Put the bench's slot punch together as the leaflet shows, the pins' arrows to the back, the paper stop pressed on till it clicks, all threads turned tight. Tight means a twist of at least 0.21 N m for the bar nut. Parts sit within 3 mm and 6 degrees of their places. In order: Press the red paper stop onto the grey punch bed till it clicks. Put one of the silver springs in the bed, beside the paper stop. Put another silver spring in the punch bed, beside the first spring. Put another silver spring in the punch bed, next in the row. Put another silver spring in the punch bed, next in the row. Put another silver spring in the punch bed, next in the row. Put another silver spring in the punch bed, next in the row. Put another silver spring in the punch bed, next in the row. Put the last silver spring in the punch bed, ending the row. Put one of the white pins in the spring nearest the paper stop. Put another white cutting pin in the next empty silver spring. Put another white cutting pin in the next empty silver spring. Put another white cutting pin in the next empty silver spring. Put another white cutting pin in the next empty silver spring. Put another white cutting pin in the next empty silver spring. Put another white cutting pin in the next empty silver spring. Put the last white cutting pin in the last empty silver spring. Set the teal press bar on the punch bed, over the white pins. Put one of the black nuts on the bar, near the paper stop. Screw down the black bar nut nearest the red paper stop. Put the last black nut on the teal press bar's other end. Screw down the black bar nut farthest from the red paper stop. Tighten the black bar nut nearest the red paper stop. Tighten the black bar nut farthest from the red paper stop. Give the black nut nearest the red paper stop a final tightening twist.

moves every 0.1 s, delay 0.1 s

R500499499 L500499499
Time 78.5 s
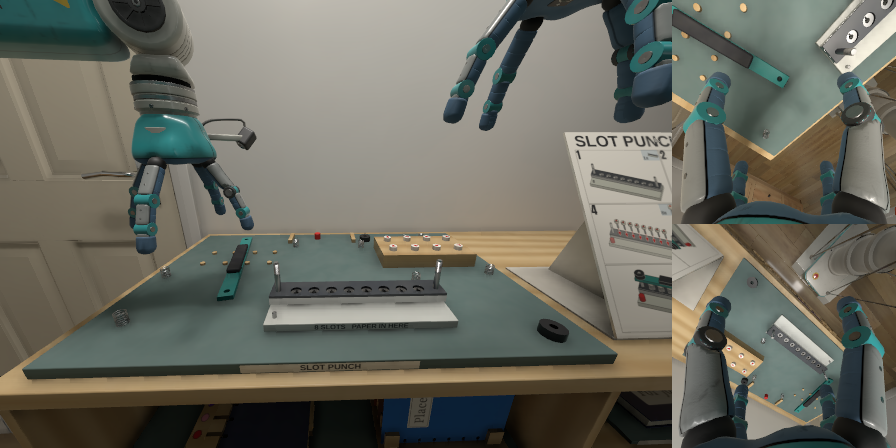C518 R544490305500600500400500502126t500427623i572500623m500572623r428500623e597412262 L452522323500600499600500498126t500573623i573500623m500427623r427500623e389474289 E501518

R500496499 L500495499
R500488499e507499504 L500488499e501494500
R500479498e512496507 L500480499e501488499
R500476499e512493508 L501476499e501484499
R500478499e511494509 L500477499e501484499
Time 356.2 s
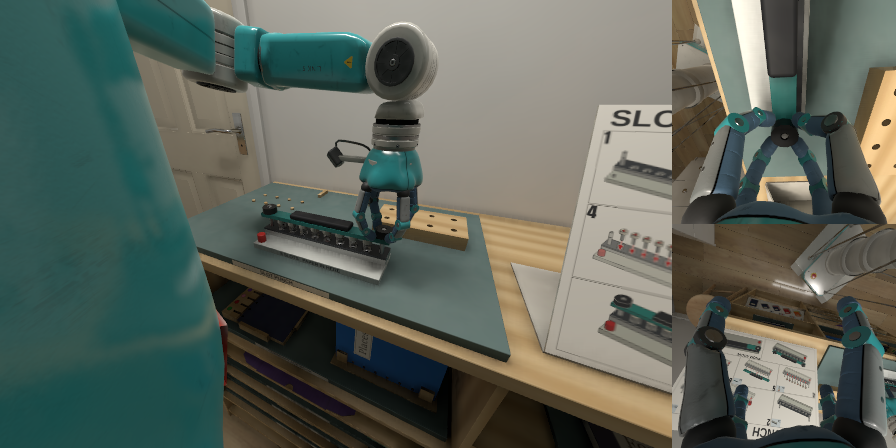C528 R588486239500600500443500582126t500427623i572500623m500572623r428500623e593420169 L518544329499600499482501598022t500521623i521500623m500486621r482500622e454482360 E555528

L499498502501554500500m500523485
L499498505501556500500i471500482m500516490r523500486e500491501
L500498506501557499500t500471486i473501483m500508495r518501490
L501498505501557499500i476502484m500500501r512502493
L503499503501558499500t500468485i485500490m500507495r512500492
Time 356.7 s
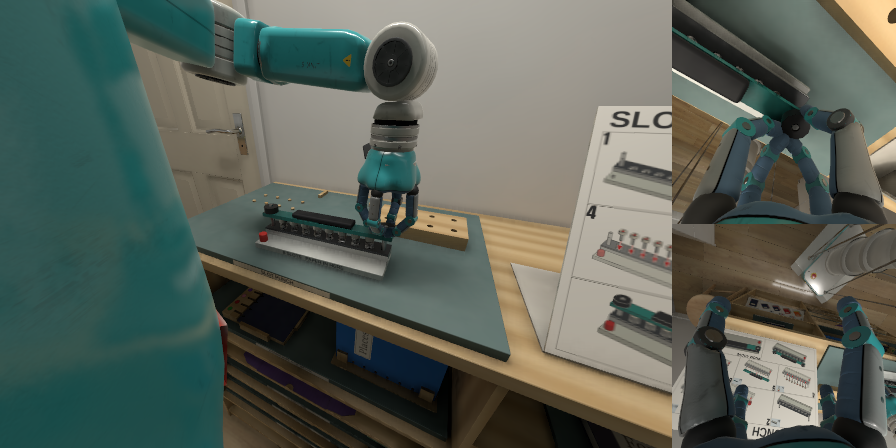C528 R588486239500600500443500582126t500427623i572500623m500572623r428500623e594420169 L517545329499600500572501569019t500530625i509500618m500498615r492500618e454479360 E555528

L505498501501558499500
L507498498500557499500i484500489r514500490
L508498496499557500500
L507498494499558500500
L507498493499558500500e507496500
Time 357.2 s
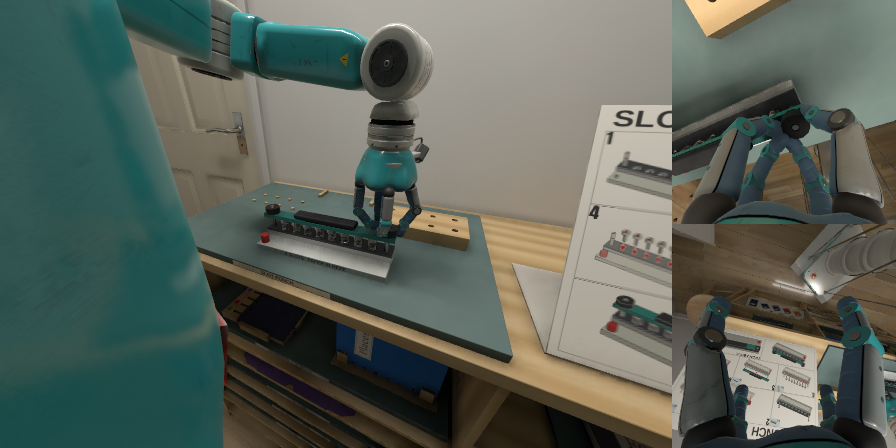C528 R588486239500600500443500582126t500427623i572500623m500572623r428500623e594420168 L517544331499600502597501474020t500531625i509500619m500498615r491500618e453477360 E555528

L505498492499558500500e506495500
L503498492499557500500e504496500
L501498493500557500500
L500498493500557501500
L498499494500557501500
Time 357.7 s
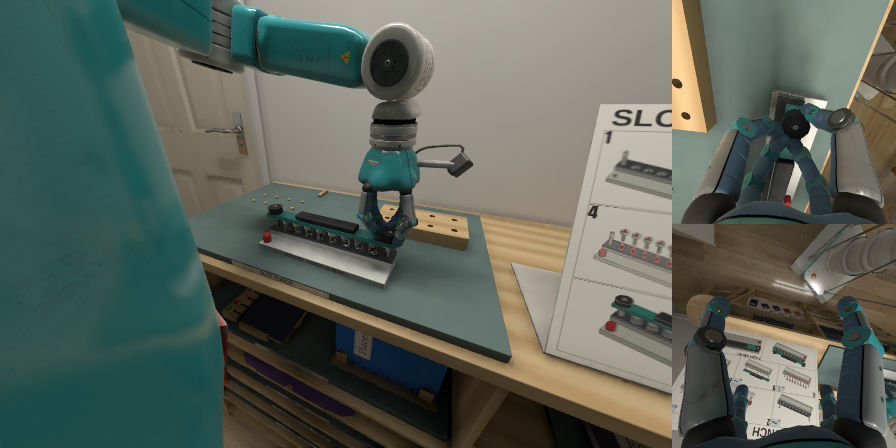C528 R588486239500600500443500582126t500427623i572500623m500572623r428500623e593420168 L518544330502600500527500404020t500532625i508500618m500498615r491500618e454475360 E555528

L496499496501557501500
L494499497501557502500
L493499498502557502500
L494499500502557501500e501494500
L495499501502556501500
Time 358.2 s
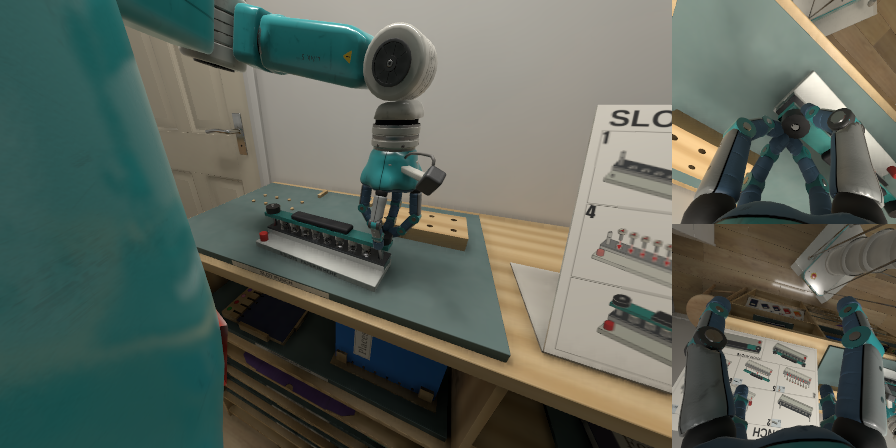C528 R588487239500600500443500582126t500427623i572500623m500572623r428500623e593420168 L519544329502600499432500427021t500532626i508500618m500498615r491500618e455474360 E555528

L495499502501557501500
L494498503501557501500
L494498504502557501500
L495499504503554500500
L497499504502537500500m500508494r521500487
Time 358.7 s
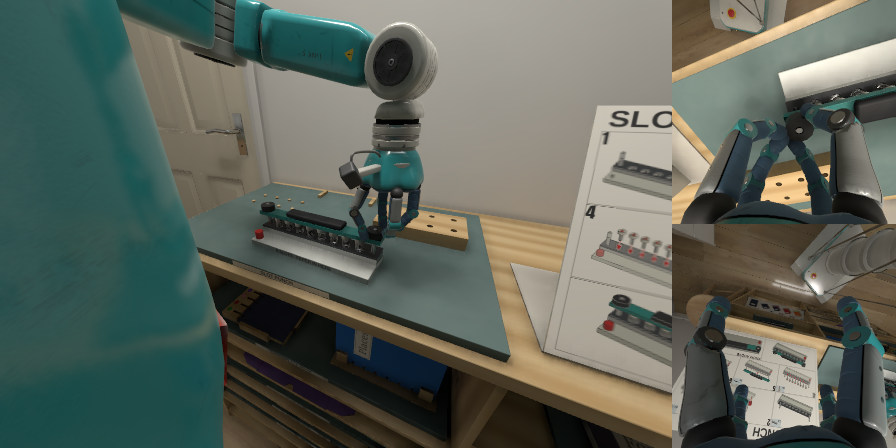C527 R588487239500600500443500582126t500427623i572500623m500572623r428500623e593420169 L518544328500600498402501518020t500531626i505500616m500498615r483500621e455473361 E555528

L498500507502516500500
Lr527500484
hold
hold
L499500505501498501500
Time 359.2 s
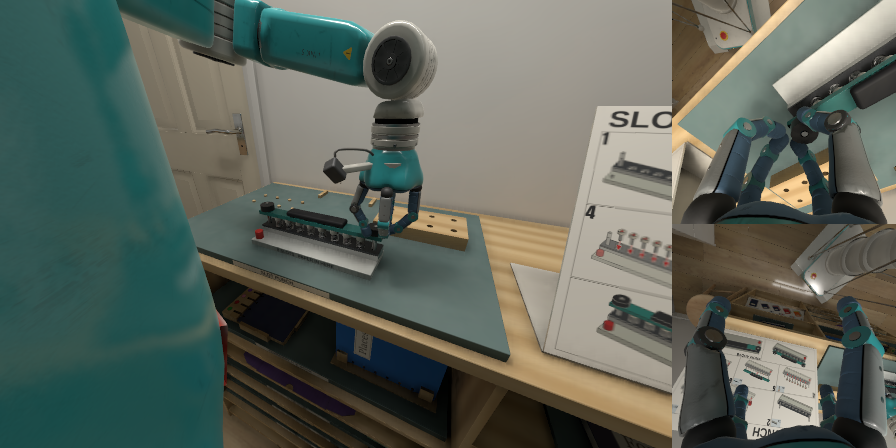C528 R588487239500600500443500582126t500427623i572500623m500572623r428500623e593420169 L518544328501600498405501531016t500527625i507500617m500498615r481500622e455473361 E555528

L499500506501492501500t500476489i491500495m500503498r521500489
L498499505501474500500t500487495i505500502m500490504r507500497
L497498504501455500500t500496498i516500505m500479507r495500501e498497500
L496498503500446501500t500498498i517500505m500479507r492500501
L494498501500443501500t500498498r493500501
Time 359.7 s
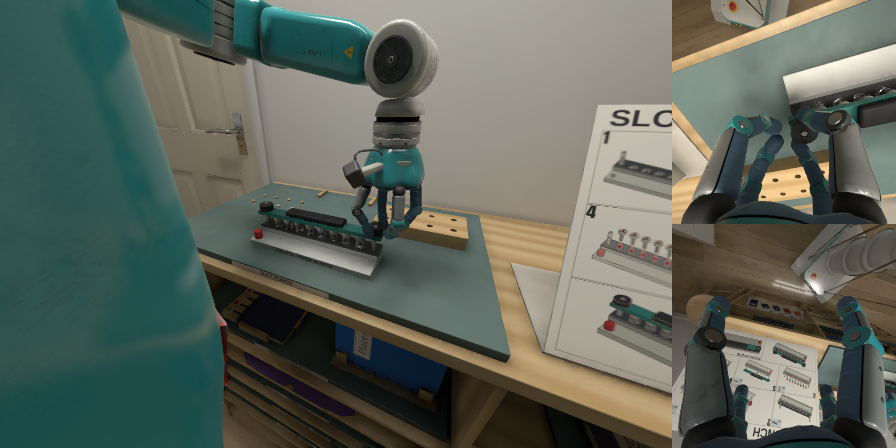C528 R588487239500600500443500582126t500427623i572500623m500572623r428500623e593420168 L519544330501600499403501475031t500526624i518500621m500482621r476500623e455472360 E555528

L493499499500443501500t500498498r496500501
L494500497499443500500
L498500496499443500500t500500501r504500500
L499499497499443500500r506500499
L500499498499443499500t500501501r507500499e500501500
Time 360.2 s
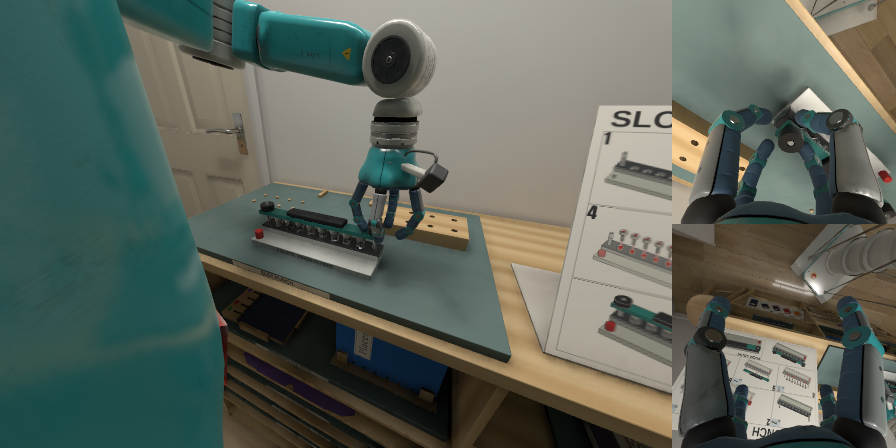C528 R588487239500600500443500582126t500427623i572500623m500572623r428500623e593420168 L518544330500600500473500404036t500525623i525500623m500476623r469500624e454474360 E555528

L500499498499443499500r508500499
L499499499500443500500r506500499
L499500499500443500500m500501500
L498501498499443500500m500503500r502500499
L497501496499448499500r499500500
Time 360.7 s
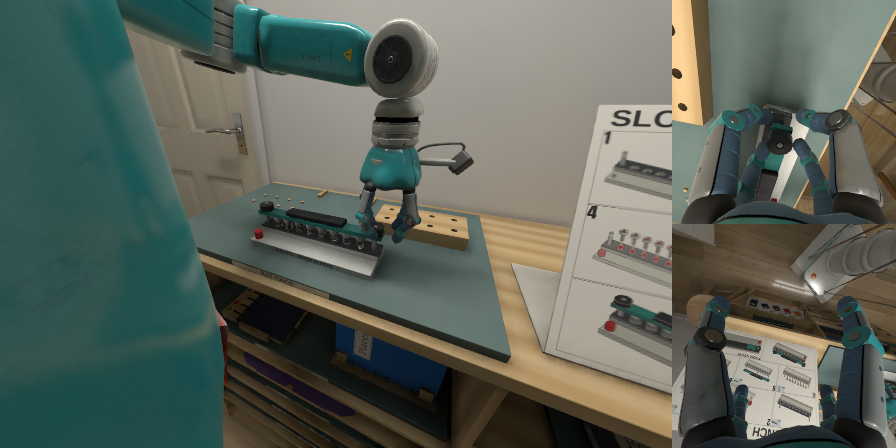C528 R588487239500600500443500582126t500427623i572500623m500572623r428500623e593420168 L518544330500600501570501429043t500526624i525500623m500469624r477500623e454476360 E555528

L498501496499467499500m500507499r498500500
L500501497499488500500m500509498
Lm500510498
hold
Lt500495499i496500500m500506498r504500500
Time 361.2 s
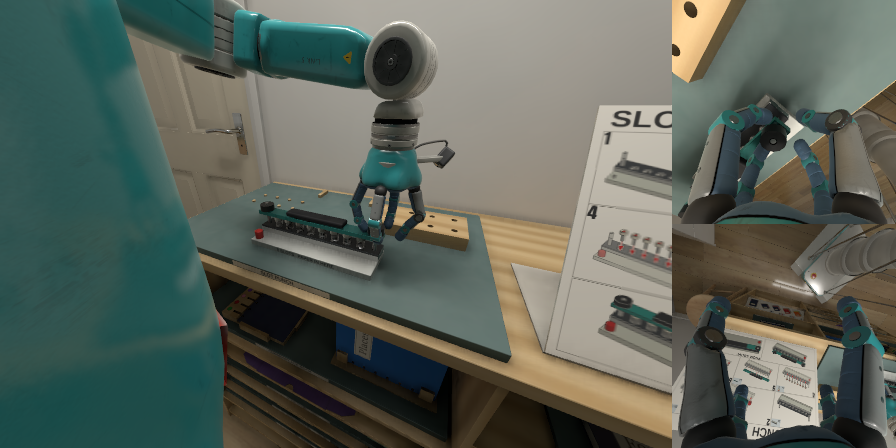C528 R588486239500600500443500582126t500427623i572500623m500572623r428500623e593420168 L518544330500600501588501452042t500526624i525500623m500470624r475500623e454477360 E555528

L501500497499502499500t500488500i489500500m500503499r511500500
L501500496499503500500t500494498i493500498m500511497r507500498
L501500497499506500500t500491494i485500492m500522491r515500492
L501500497499511500500t500487490i479500485m500533484r521500485
L501499498499528500500t500487492i479500486m500534483r519500487e502497500
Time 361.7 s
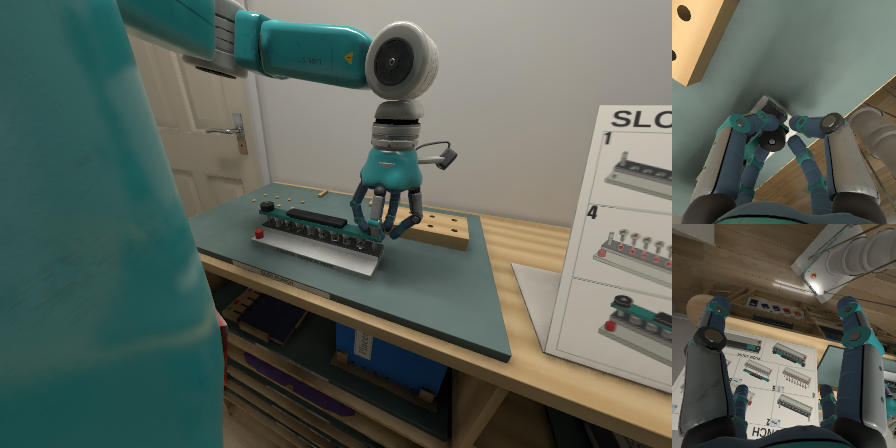C528 R588486239500600500443500582126t500427623i572500623m500572623r428500623e593420168 L518544330499600500584501445028t500512618i515500620m500471623r490500617e455477360 E555528

L502498497499547500500t500492496i481500488r513500492
L503498498500555499500t500498499
L505498499500558499500
L506498500500558499500i484500490r515500491
L508498500499558498500i484500489r515500490
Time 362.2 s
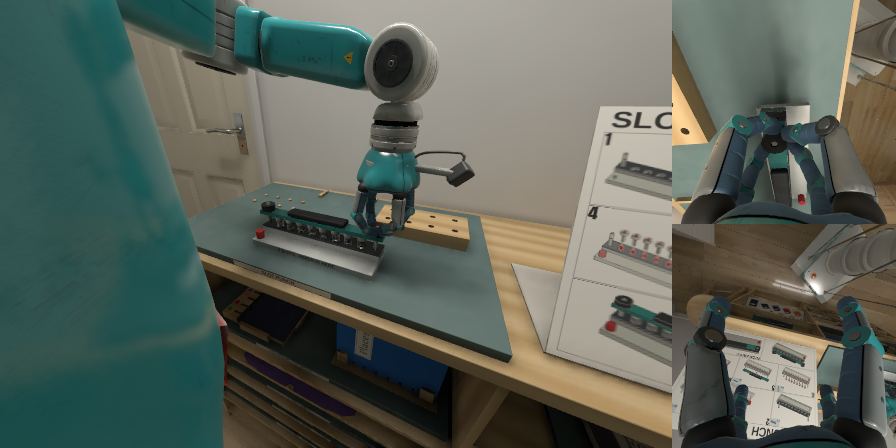C528 R588486239500600500443500582126t500427623i572500623m500572623r428500623e594420169 L517545329497600500505501400022t500506615i511500619m500471623r488500619e456475360 E555528

L508498500499558498500e503494500
L508498500500558498500i486500490
L509497499500559498500i487500491
L509497499500559499500
L509497498500558499500
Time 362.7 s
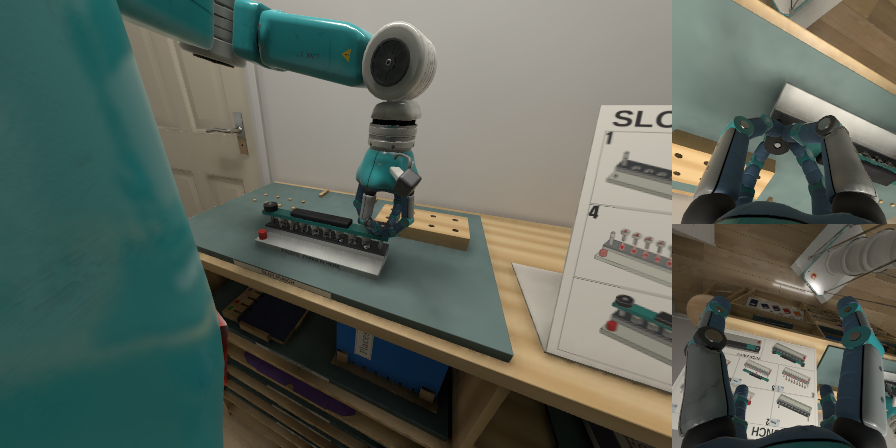C528 R588486239500600500443500582126t500427623i572500623m500572623r428500623e594420168 L516544330498600501417499444022t500506615i510500618m500471623r485500619e455473360 E555528

L509498497500559499500t500499500
L508498496499559499500r519500488
L507498495499556499500
L506498495499536499500e504495500
L506498494499515499500e504497500
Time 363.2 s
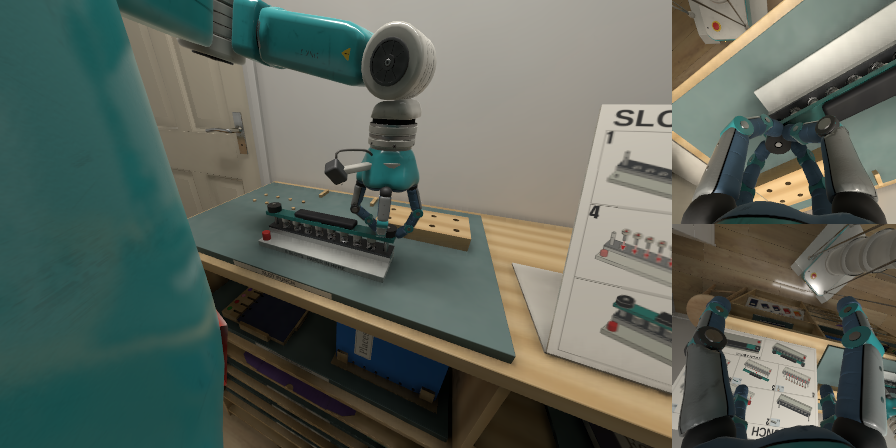C528 R588486239500600500443500582126t500427623i572500623m500572623r428500623e594419168 L517544330499600502404499527021t500507615i510500618m500472623r484500620e455472360 E555528

hold
hold
L505498494
hold
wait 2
L505497494i489500493m500526488r516500491
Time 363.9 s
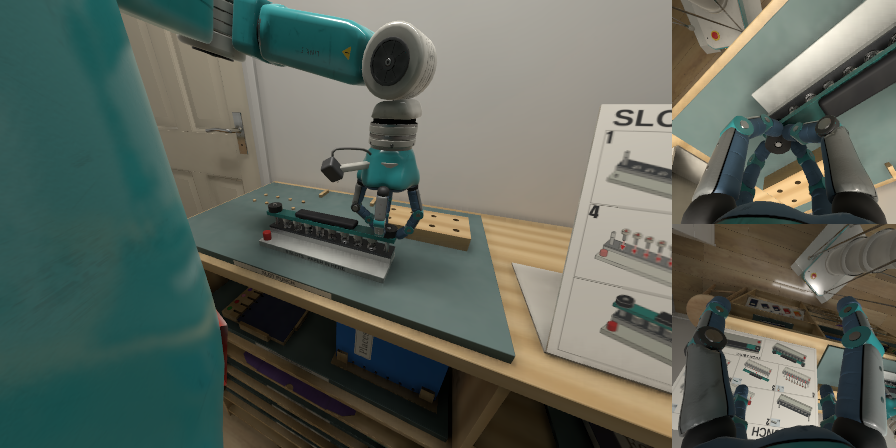C528 R588486239500600500443500582126t500427623i572500623m500572623r428500623e593420168 L517544330499600502405499532021t500507616i510500618m500472623r484500620e456471360 E555528

L504495494499500499500t500499500i496500498m500511497r507500497
L502485495499491499500t500501500i501500500m500499500r499500500
L496476498500479499500t500502500i502500500m500498500r498500500
L483478506500465499500t500504500i503500500m500497499r498500499
L469490514500455499500t500509503i508500502m500498500r496500501
L465497516499450499500t500512505i510500503m500501500r494500502
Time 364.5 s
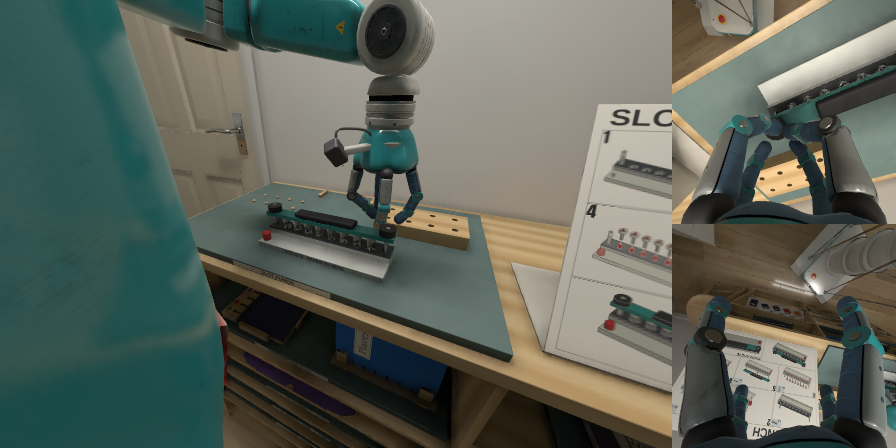C528 R588486239500600500443500582126t500427623i572500623m500572623r428500623e593420169 L512537332500600501400500493026t500510616i513500618m500470623r482500620e446466360 E555528

L468499515499449500500t500512506i510500504m500504501r494500503
L471499513500449500500t500509504i508500503m500504500
L471499513500449500500t500506502r497500501
L472499513499449499500i503500501
L472499513499449500500t500502501m500501500
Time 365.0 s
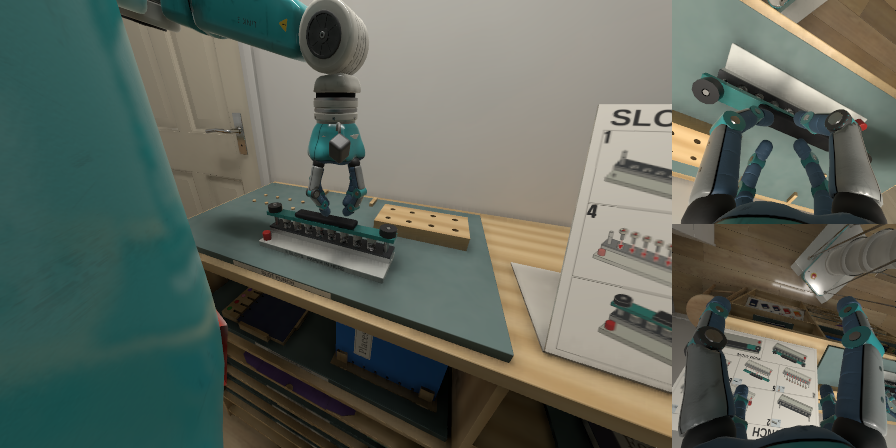C528 R588486239500600500443500582126t500427623i572500623m500572623r428500623e593420168 L496537340499600501447500415037t500524622i524500623m500473623r475500623e428460355 E555528

L472498512500449500500
L471498512500449500500
L469499513500449500500i501500500
L468499515500449500500
L466499516500450499500
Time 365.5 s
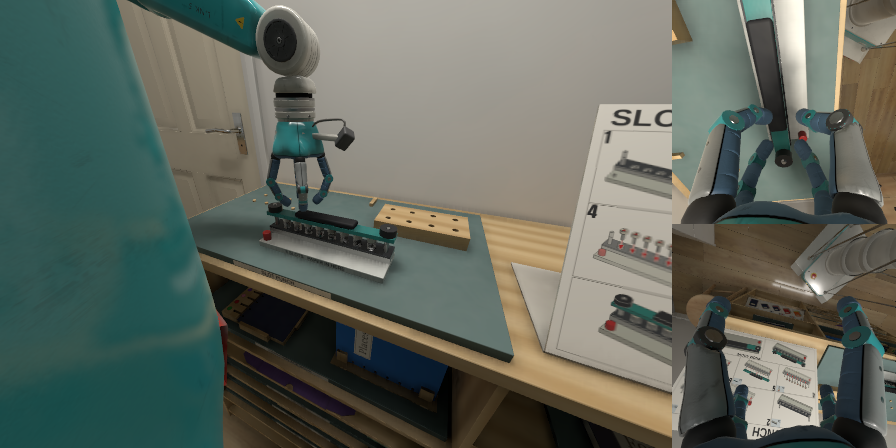C528 R588486239500600500443500582126t500427623i572500623m500572623r428500623e593420168 L482537346499600500530500404038t500526623i525500623m500474623r475500623e417454349 E555528

L466500516499453499500
L472504512499464500500
L482507508500477500500
L491505504500488500500
hold
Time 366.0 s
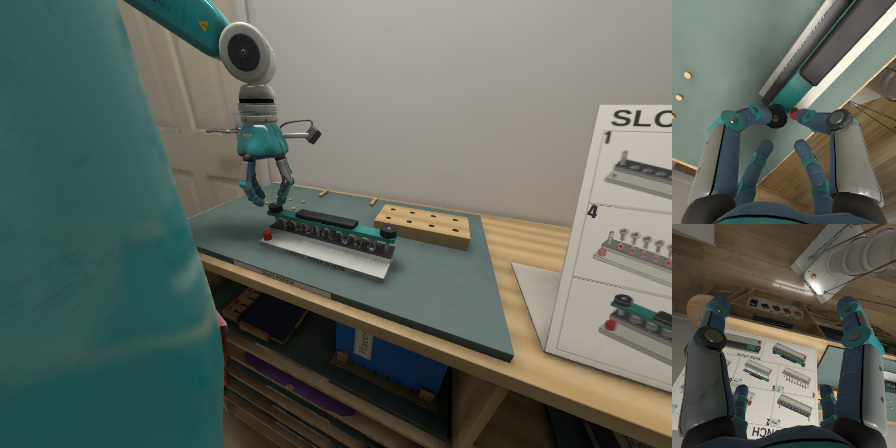C528 R588486239500600500443500582126t500427623i572500623m500572623r428500623e593420168 L467539353500600499587500451038t500526623i526500623m500474623r475500623e408446340 E555528

hold
hold
L500499500
L501500500
L502504501
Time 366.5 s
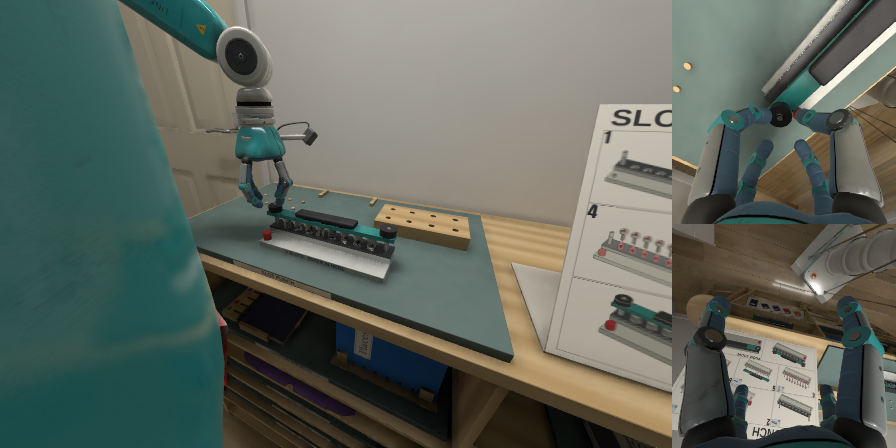C528 R588486239500600500443500582126t500427623i572500623m500572623r428500623e593420168 L467540353500600499588500452038t500526623i526500623m500474623r475500623e408446341 E555528

L503508502
L504510503
L504508503
L502504502
hold
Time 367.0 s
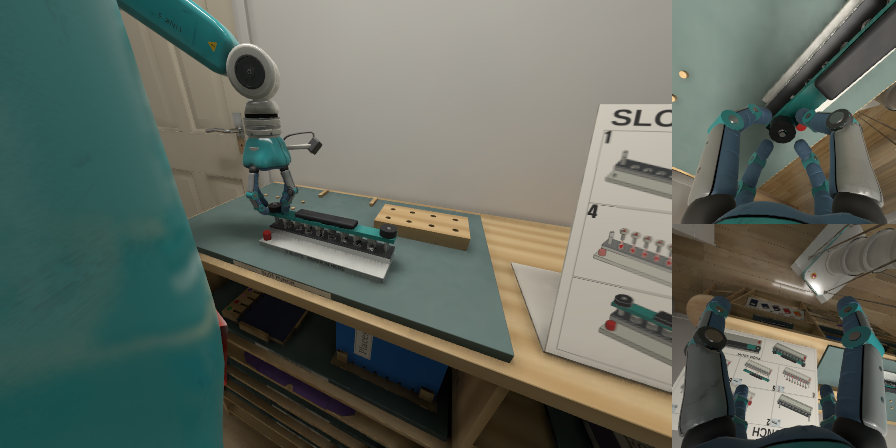C528 R588486239500600500443500582126t500427623i572500623m500572623r428500623e593420168 L469544355500600499588500452038t500526623i526500623m500474623r475500623e410449344 E555528

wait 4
L500498500
hold
hold
hold
L500499500501501500500t500492500i492500500m500509500r507500500
L500499500501503500500t500488500i488500500m500512500r511500500
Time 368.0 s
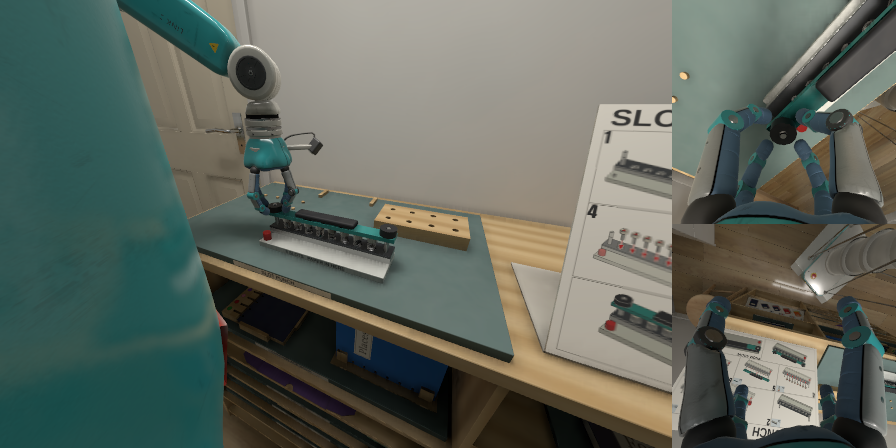C528 R588486239500600500443500582126t500427623i572500623m500572623r428500623e593420168 L469544355500600499587500452035t500524623i525500623m500475623r476500623e410449344 E555528

L499499499500506501500t500496499i496500499m500504499r504500499
L499499499500510501500t500492496i487500494m500513494r513500495
L499499499500525500500t500485491i478500487m500523486r521500488
L500498499501542500500t500480488i472500482m500529481r528500482
L500498499501549500500t500481489i473500483m500528482r526500483
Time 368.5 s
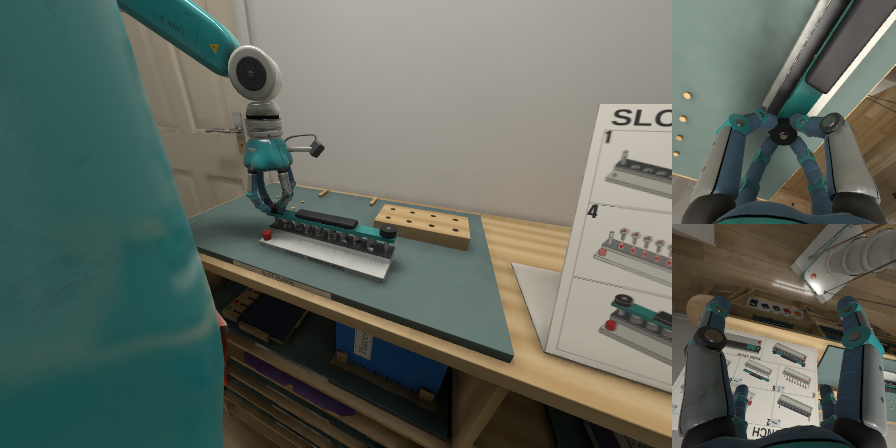C528 R588486239500600500443500582126t500427623i572500623m500572623r428500623e593420168 L469544355499600500564501423021t500517622i518500622m500482622r483500622e410449344 E555528

L500498499500551500500m500527483r526500484
L500497500500551500500
L500497500501552500500
L500497499501551500500i474500484
L500497499501551501500
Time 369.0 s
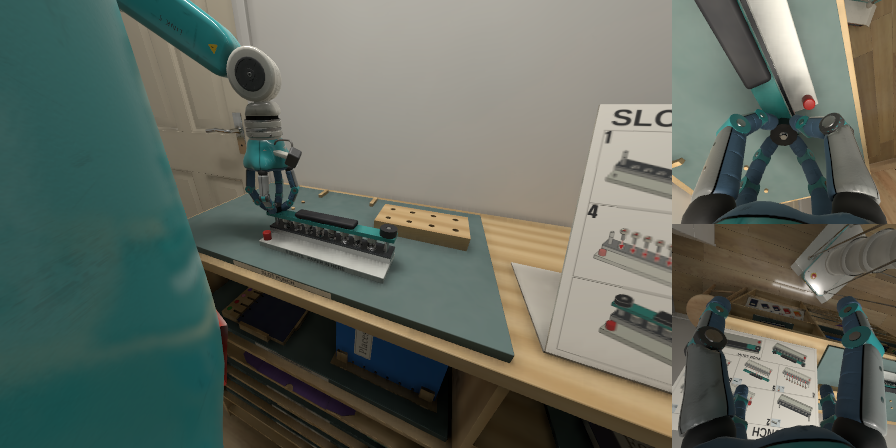C528 R588486239500600500443500582126t500427623i572500623m500572623r428500623e593420168 L469544355500600501475501403021t500517622i517500622m500482622r483500622e410449344 E555528

L500497500500551501500
L500497500500552500500
L500497500501553500500
L500498499501549500500
L500498499500531500500
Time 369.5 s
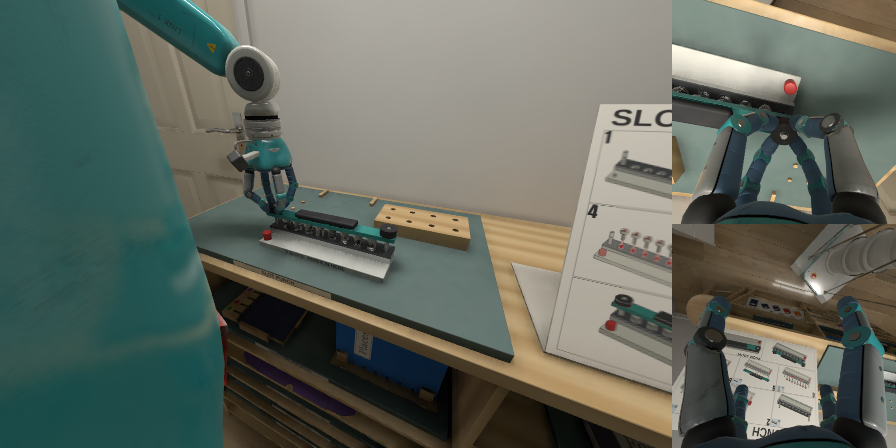C528 R588486239500600500443500582126t500427623i572500623m500572623r428500623e593420168 L469544355500600501408501461020t500517622i516500622m500483622r483500622e410449343 E555528

L500498499500512500500
hold
L500498499500502500500
hold
hold
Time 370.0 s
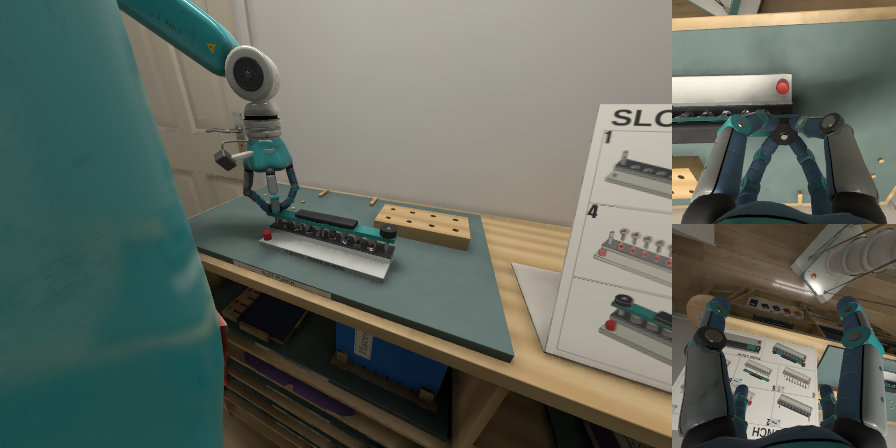C528 R588486239500600500443500582126t500427623i572500623m500572623r428500623e593420168 L469544355500600501405500470020t500517622i516500622m500483622r483500622e410449343 E555528

hold
hold
L500498499500498500500t500491496i487500494m500514493r514500493
L500497499500492500500t500499500i499500500m500501500r501500500
L500497499500474500500t500501500i501500500m500499500r499500500
L500496500500456500500t500502500i502500500m500498500r498500500
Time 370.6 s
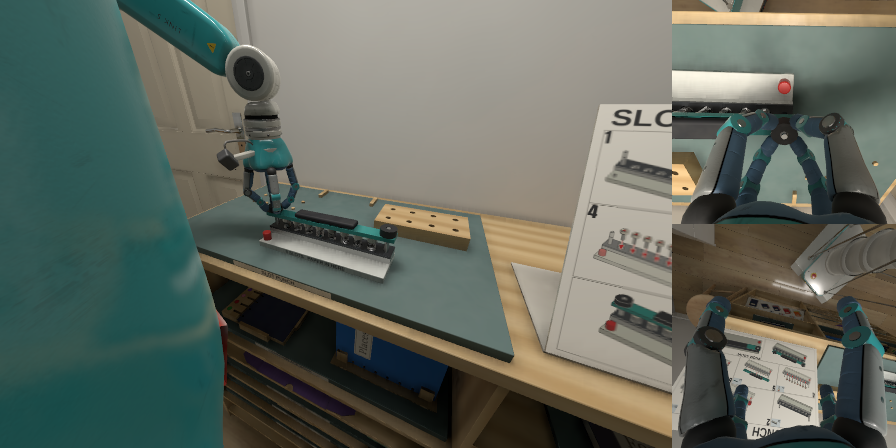C528 R588486239500600500443500582126t500427623i572500623m500572623r428500623e593420168 L469544355500600501412500453023t500519623i518500623m500482623r481500623e410449343 E555528

L500496500500447499500t500503499i503500499m500497499r497500499
L499497500499444499500t500502499i503500499m500497499
L499498499499443500500t500502499
L499499500500444500500t500502501i503500501m500497501r497500501
L499499500500444500500t500502501i503500501m500497501r497500501
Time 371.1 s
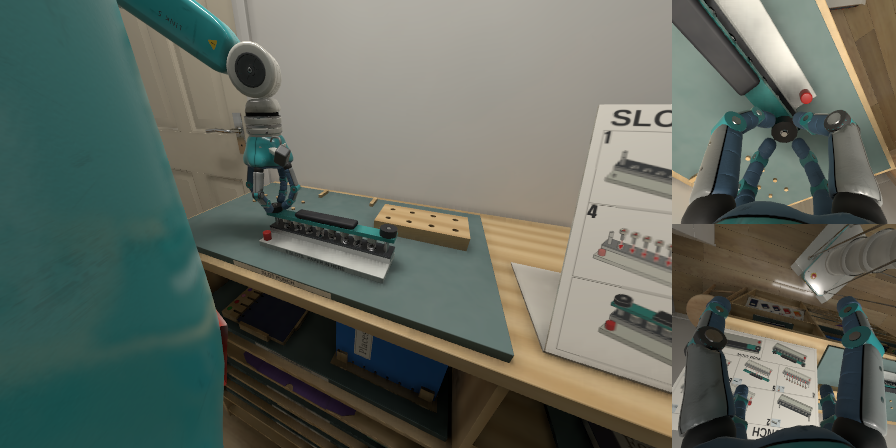C528 R588486239500600500443500582126t500427623i572500623m500572623r428500623e593420168 L469543355499600501493501400031t500522622i522500622m500478622r478500622e410449343 E555528

L499499500500443499500t500502501i503500501m500497501
L500499500499443499500
L500499499499444499500t500502500r499500500
L499500499500444500500
L499500500500444500500r499500500
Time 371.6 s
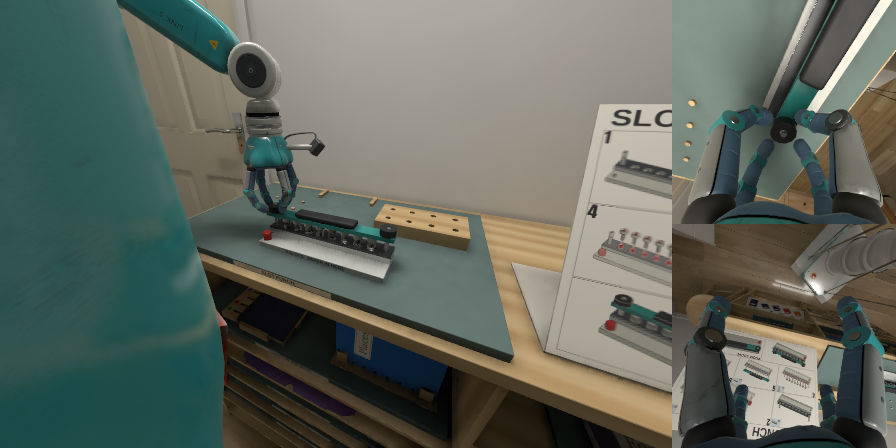C528 R588486239500600500443500582126t500427623i572500623m500572623r428500623e593420168 L469543355499600499577500436036t500525623i524500623m500476623r476500623e410449343 E555528

L500500500499444500500
L500500500499447499500
L499500500500467500500
hold
hold
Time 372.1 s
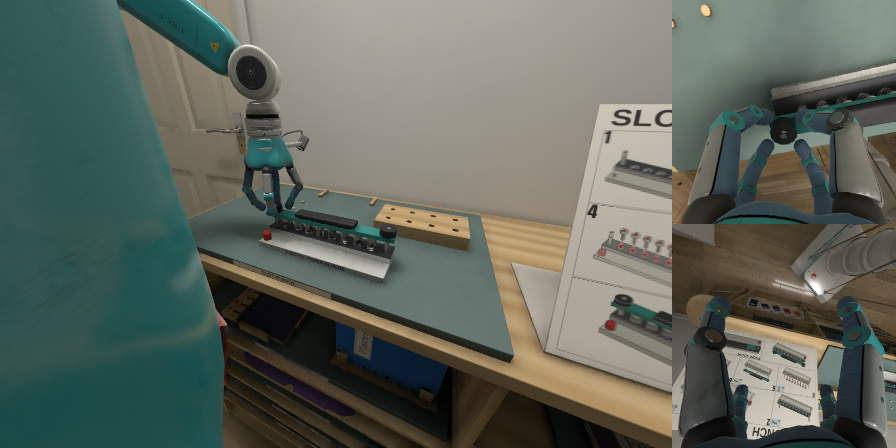C528 R588486239500600500443500582126t500427623i572500623m500572623r428500623e593420168 L469544355499600499599501512036t500525623i524500623m500475623r475500623e411449344 E555528

hold
L500499499500502500500t500493500i493500500m500508500r508500500
L500499499501503500500t500489500i490500500m500511500r511500500
L500499500501505500500t500495500i496500500m500504500r504500500
L499499500500510500500t500495498i491500496m500509496r509500496
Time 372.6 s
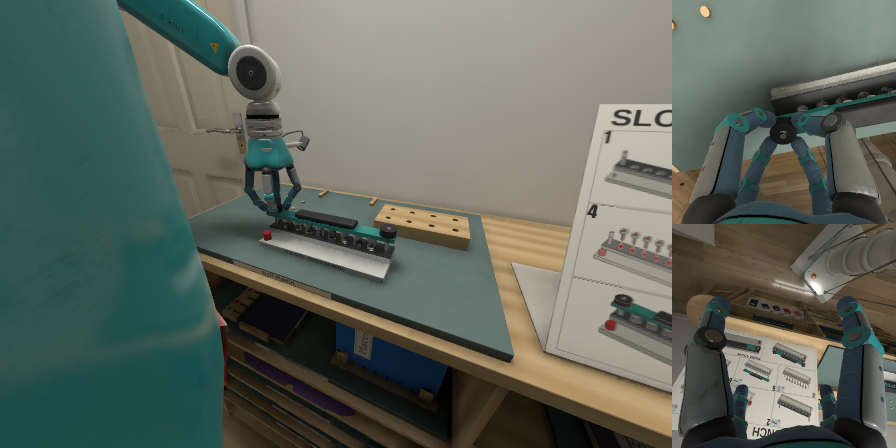C528 R588486239500600500443500582126t500427623i572500623m500572623r428500623e593420168 L469544355499600500600501508024t500518623i519500623m500481624r481500624e411449344 E555528

L499499500500528500500t500489494i482500490m500519489r517500490
L500499500501546500500t500486492i478500488m500523487r521500488
L500498500501554500500t500484491i476500486m500524485r523500486
L500498499500556500500t500483490i475500485m500525484r525500485
L500498499500557500500t500483490i475500484m500526483r525500484
